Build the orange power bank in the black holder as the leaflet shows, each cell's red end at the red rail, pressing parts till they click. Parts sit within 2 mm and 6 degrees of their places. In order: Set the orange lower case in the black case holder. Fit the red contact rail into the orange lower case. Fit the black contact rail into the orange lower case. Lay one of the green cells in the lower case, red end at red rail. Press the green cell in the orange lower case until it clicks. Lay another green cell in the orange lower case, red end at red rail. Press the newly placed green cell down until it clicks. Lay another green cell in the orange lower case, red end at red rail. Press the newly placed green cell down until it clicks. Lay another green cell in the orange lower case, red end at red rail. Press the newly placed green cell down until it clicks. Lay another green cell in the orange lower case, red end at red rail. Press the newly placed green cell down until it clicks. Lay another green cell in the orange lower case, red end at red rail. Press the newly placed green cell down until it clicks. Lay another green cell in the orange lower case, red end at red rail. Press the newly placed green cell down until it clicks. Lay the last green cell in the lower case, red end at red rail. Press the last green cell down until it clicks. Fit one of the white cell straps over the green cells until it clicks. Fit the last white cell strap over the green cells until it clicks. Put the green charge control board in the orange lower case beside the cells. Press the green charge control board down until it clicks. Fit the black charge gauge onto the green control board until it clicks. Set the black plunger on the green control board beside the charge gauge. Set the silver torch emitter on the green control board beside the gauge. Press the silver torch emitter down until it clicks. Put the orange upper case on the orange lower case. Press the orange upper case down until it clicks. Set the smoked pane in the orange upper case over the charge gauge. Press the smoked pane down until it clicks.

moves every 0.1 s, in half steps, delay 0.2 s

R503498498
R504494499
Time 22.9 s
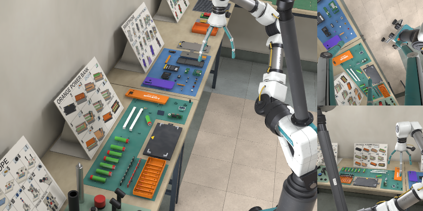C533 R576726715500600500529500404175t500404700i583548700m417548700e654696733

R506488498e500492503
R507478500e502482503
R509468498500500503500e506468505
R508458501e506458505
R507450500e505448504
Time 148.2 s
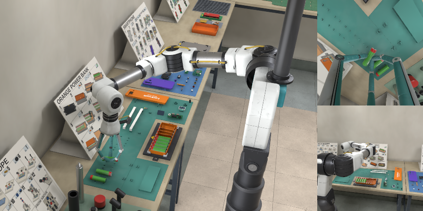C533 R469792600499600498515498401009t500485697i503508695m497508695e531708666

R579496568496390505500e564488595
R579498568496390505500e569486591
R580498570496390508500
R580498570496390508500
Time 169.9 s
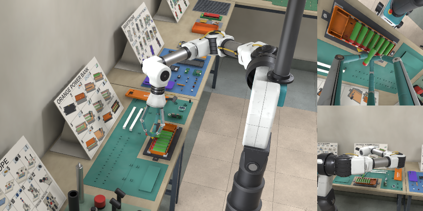C533 R514791644495599485473484405010t500485697i503509695m496509695e584709712

R561500571496500501500
R546504551
R526504528
hold
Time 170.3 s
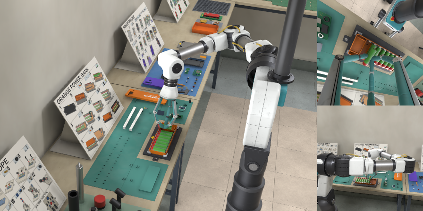C533 R525792658494598482474481405010t500485697i503509695m496509695e603704717

hold
hold
hold
hold
hold
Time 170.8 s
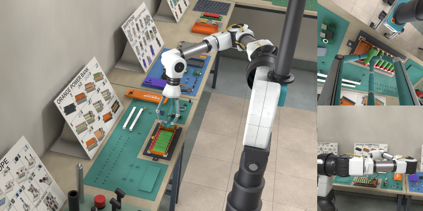C533 R527792660494598482474482405010t500485697i503509695m496509695e605703717

R502508499500496500500
R502518499498494501500
R502522499
R502516499
R503512498
R502512496i463473475m537473475
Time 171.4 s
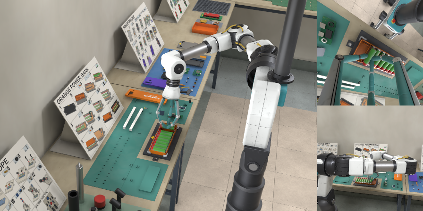C533 R526795660494598481476481405010t500485697i503509695m496509695e605704717

R501508494t500528488i474479484m526479484
R500502493t500508498i497492498m503492498
Rt500493502i514502504m486502504
R501496494t500492502i516504504m484503504
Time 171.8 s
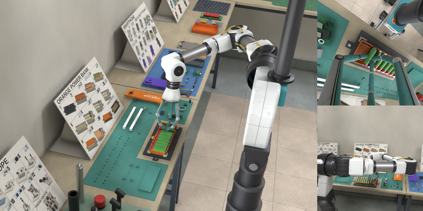C533 R527798659494598481476481405010t500485697i503509695m496509695e605705717

Rt500493502i518504504m484504504
Rt500497501i514506503m487506503
Ri512506503m489506503
R500498493504498499500i510506503m490507503
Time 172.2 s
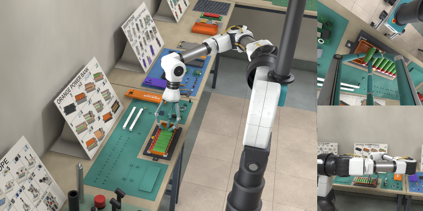C533 R526797659494598482476481405028t500476700i516508698m484508698e605705717

R500488490520498493500t500501500i509507503m491507503
R500480490536498488500m492507503
R501480502534500489500i506506502m494507502
R504490515i501503501
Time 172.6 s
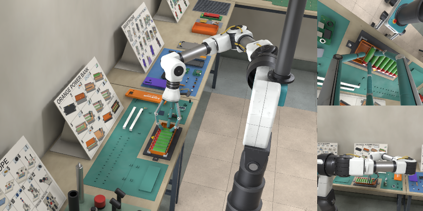C533 R527796660496599487477487404037t500476700i524511700m477510700e599706716

R509506518i495498499m503499499e504490502
R507516512i493496498m506496498
R502520503
R501522502i494496499m505496499
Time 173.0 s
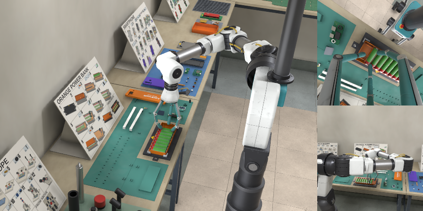C533 R528795662500600499476499403042t500477700i525515701m475515701e596705716

R502522503i493495500
Ri492496500m505497500
Ri491496500m506497500
Ri489495500m507497500
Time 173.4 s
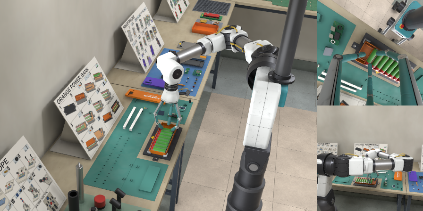C533 R527796662500600499476498403040t500477700i526514699m476513699e596705716

Ri488495500m508496500
R504518505t500496500i491496500m505498500
R504508505
R502492506504498499500i490496500
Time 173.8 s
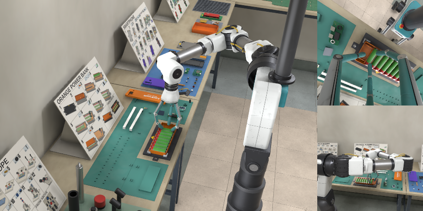C533 R527796662500600498476498403041t500476700i525514699m476513700e597705716

R492476509504482499500
R478464514503462500500t500504500i494495499
R453466521501432502500t500502500i498498500
R431478532501410502500t500508498i492495497m509494497
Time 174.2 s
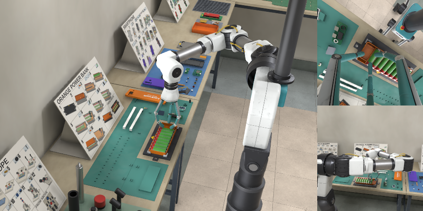C533 R526793664500600499485499401033t500474700i517510699m481512699e596704716

R413488538500394500500t500503500i502501500m501499500
R405494544500388500500m498501501
R407496546501386502500
R408496544501388502500e448496484
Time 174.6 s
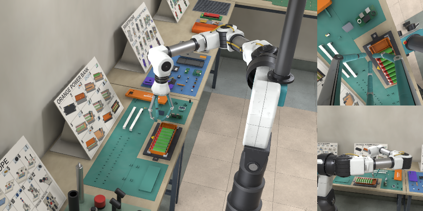C533 R512790671501600499542499409027t500479699i517510699m483510699e588704714

R417498540500396503500e450496483
R427500535501410502500
R445504527501430502500
R462506519501448502500
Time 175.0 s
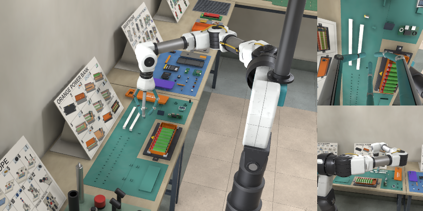C533 R497791678501600499588499452030t500479700i519511699m482511699e578704711

R480506510501470502500
hold
R499500498501496502500
hold
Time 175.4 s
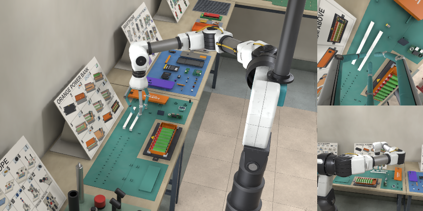C533 R492792681501600499596499474030t500479700i519511699m482511699e575704709

hold
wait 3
R503510498
R504524499500502503500
R504530499
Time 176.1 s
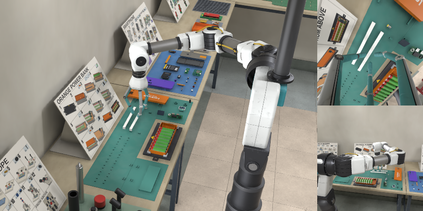C533 R492792681500600500597499474030t500479700i519511699m482511699e575705709

R503526498
R500518497
R500512497t500503500i498499500m502499500
R502506499t500505500i496498500m504498500
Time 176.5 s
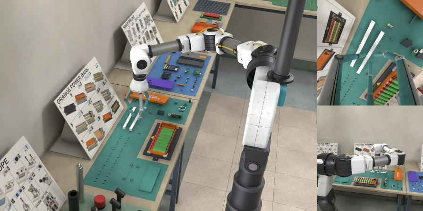C533 R492797681499600499596500473030t500479700i519511699m482511699e575707709

Rt500505500i496498500m504498500
Rt500505500i496498500m504498500
Rt500505500i496497500m504497500
Rt500505500i496497500m504497500
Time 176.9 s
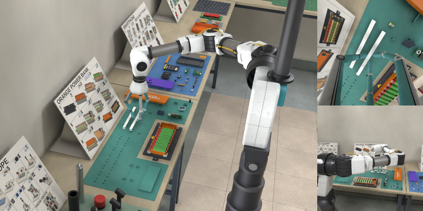C533 R492798681499600499596500473021t500484700i515509699m485509699e575707709

Rt500505500i496498500m504498500
Rt500500499i496498500m505497500
Rt500500499i496497500m505497500
Ri496497500m505496500
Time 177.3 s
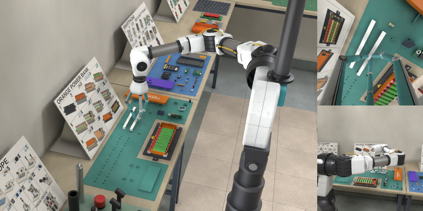C533 R492798681499600499596501473012t500488700i510507700m489507700e575707709

Ri495497500m505496499
Ri495497499m506496499
Ri499499499m502498499
Rt500504499i494496497m507495497
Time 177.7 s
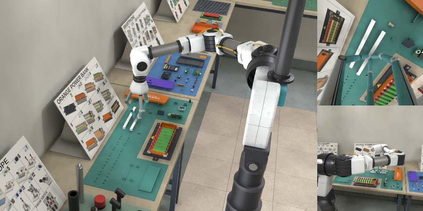C533 R492798681499600499596500473006t500488699i506504700m493504700e575707709

Rt500509497i489493495m512493494
Rt500511496i486491494m515491493
hold
hold
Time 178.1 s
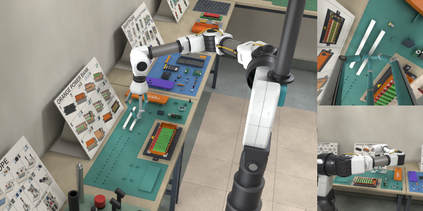C533 R492798681499600499596501473002t500489699i504504699m495504699e575707709

R500496497
R500494497
R500490497
R502484496
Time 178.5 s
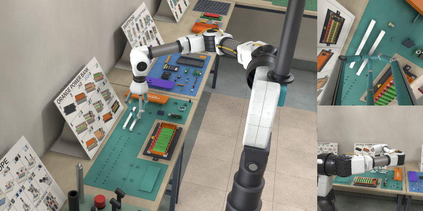C533 R492798681499600499596501473002t500489699i504504699m495504699e575707709

R505470494
R512456486
R527454459
R545462431
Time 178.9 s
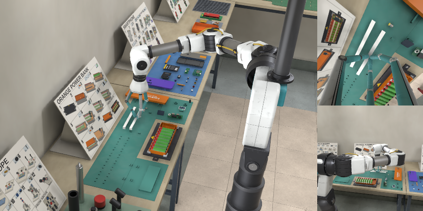C533 R492795681499600500596500473002t500489699i504504699m495503699e576705709

R564478406
R572488396
R577496389
R577498389e499502498
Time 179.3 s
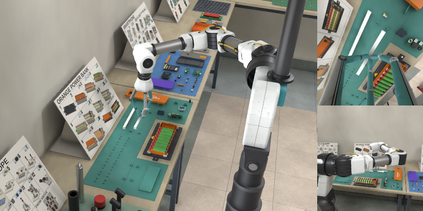C533 R500790669499600500596501473002t500489699i504504699m495503699e579704711

R570498397
R563498407
R551502424
R538506444
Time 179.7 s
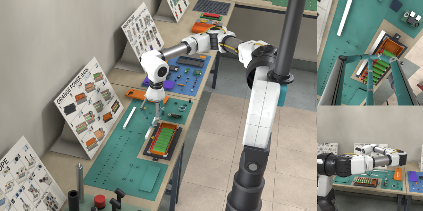C533 R513790651499600500596501473002t500489699i504504699m495503699e578705710

R523504468
R511502484
hold
hold
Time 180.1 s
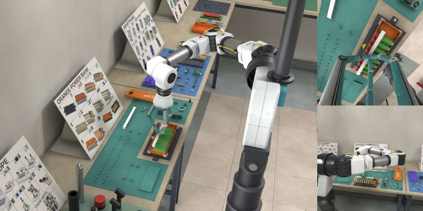C533 R519791642499600500596501473002t500489699i504504699m495503699e577707709

hold
hold
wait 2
R502506496502498499500
R502514496
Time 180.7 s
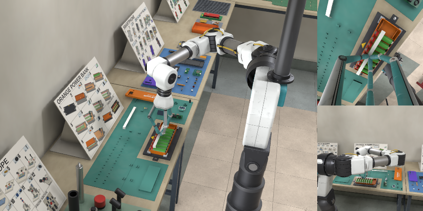C533 R519791642499600499596501473002t500489699i504504699m495503699e576707709

R501518494
R500514497500500500500
R500512497
R502512499
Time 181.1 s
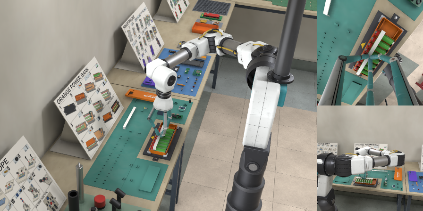C533 R519794642500600500597500474002t500489699i504504699m495503699e576708709

hold
hold
hold
R500506497t500511497i486490493m516490493
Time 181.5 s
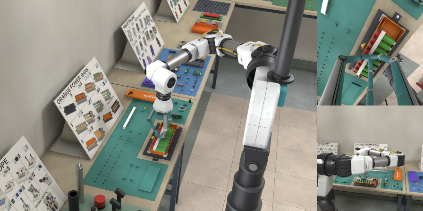C533 R519795642500600500597500474002t500490698i504504699m495504699e576709709

R500514497t500512496i485489492m517489492
R500520497i484489492
R503524498
R503524498
hold
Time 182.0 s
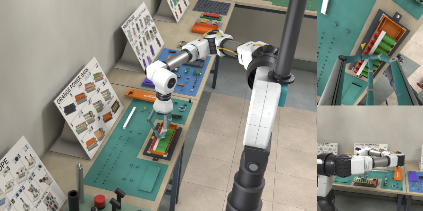C533 R519796642499600500596501474002t500490698i504505699m496505699e576709709

hold
R503510498
R503500498i485489493
R502498499t500507498i491493495m510492495
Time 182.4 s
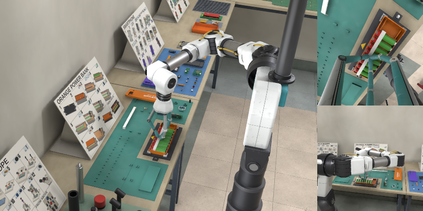C533 R519796642499600500596501474001t500490698i504504699m496504699e576709709

Rt500502500i500498498m501498498
R502498499t500492501i511505500m489505500
Rt500490502i512505501m488505501
Rt500489502m489505501
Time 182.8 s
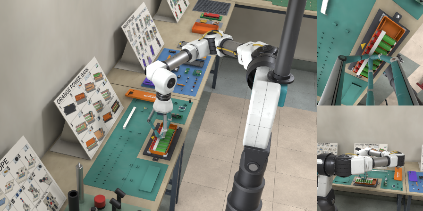C533 R519795642500600500597500474005t500489698i507505698m493505698e576709709

R500498497t500496501i505502501
Rt500500501m495502501
Rt500501500i504502501m499500500
Rm501500500
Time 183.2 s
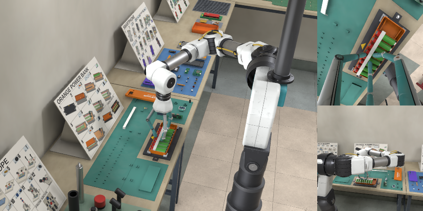C533 R519795642500600500597500474026t500480700i515509699m482510700e576709708

Ri504502501
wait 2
R490484513i500499500
R474472532t500498500i501500500m498501500
R450472563
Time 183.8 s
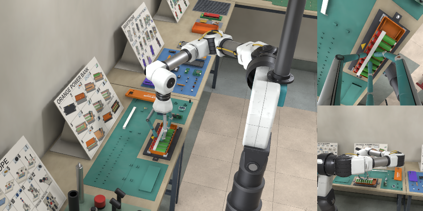C533 R519795642500600500597500474027t500480700i519511700m483510699e576709709

R430484586500498500500i500501500
R416494604
R410496613e492486499
R410496613501498502500
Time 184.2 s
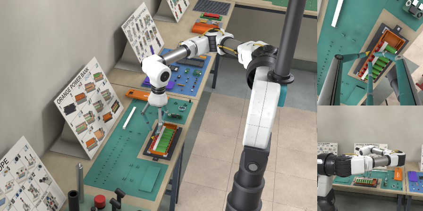C533 R509792654500600500597500474030t500478700i519511700m482511699e577706710

R412496612
R420498600
R430500590503498500500
R446502568
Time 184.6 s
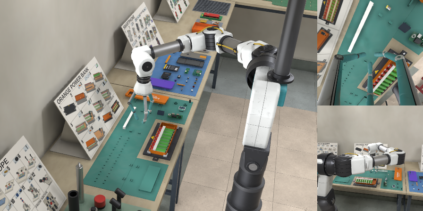C533 R493792673501600499597499475031t500478700i519511700m481511699e573705708

R461506547
R479506526
hold
hold
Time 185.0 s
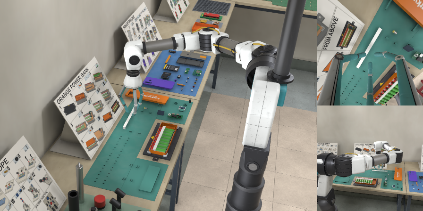C533 R484793685501600500597499476031t500478700i519511700m481511699e569705706

hold
hold
hold
hold
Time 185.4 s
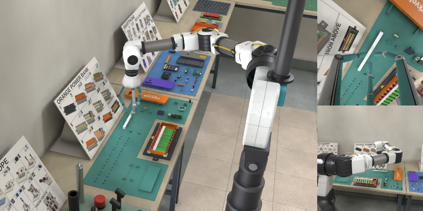C533 R483793686501600500597500476031t500478700i519511700m481511699e569705706

hold
R502510499498500501500
R502524499
R502532499
R500528497
R502520496501502502500
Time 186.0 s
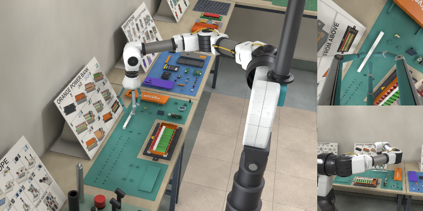C533 R483797687500600500597500476031t500478700i519511700m481511699e569707706

R502512496t500503500i497498500m502498500
R503506498t500506500i495497500m504497500
Ri495497500
Rt500506500i495497500m504498500
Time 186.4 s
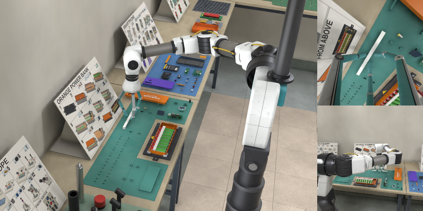C533 R483800687500600500597500475025t500482700i516510700m483509699e569708705

Rt500506500i495497500m504498500
Rt500506500i495497500m504498500
Rt500500499i495497500m504498500
Ri494496499m504497500
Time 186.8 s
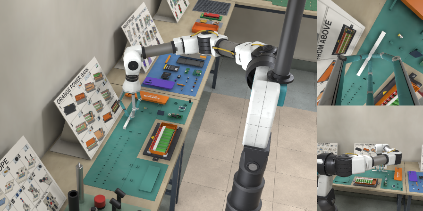C533 R483800687499600500597501475013t500488700i511507700m488507700e569708705

Ri494496499m505497500
R500498497i494496499m505497500
Rt500499500m505497499
Rm505496499
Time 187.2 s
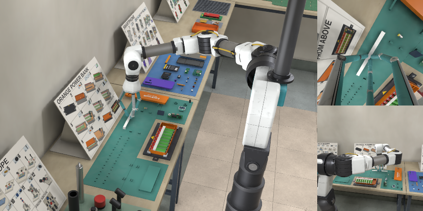C533 R483800687500600500597500475007t500486699i506505700m492505700e569708705

Rt500504499i495496497m505497497
Rt500508497i490493495m510494495
Rt500511496i485491493m514492493
Ri486492494m513493494
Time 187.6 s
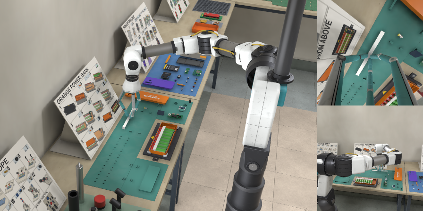C533 R483800687500600500597500475002t500488698i504502699m495503699e569708705

hold
hold
R500496497
R500492497
R500490497
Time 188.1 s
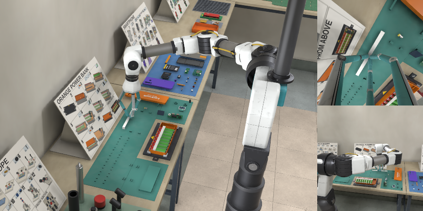C533 R483800687500600500597500475002t500488698i504502699m495503699e569708705

R503484498
R506466495
R512450489
R532444463
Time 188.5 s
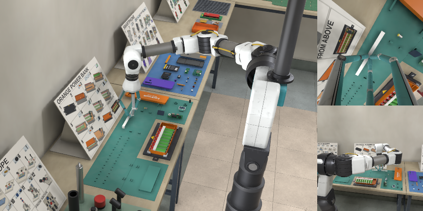C533 R483798686500600500597500475002t500488698i504502699m495503699e569707706

R557454437
R581470411
R592484400
R598496394499502498500e538496517
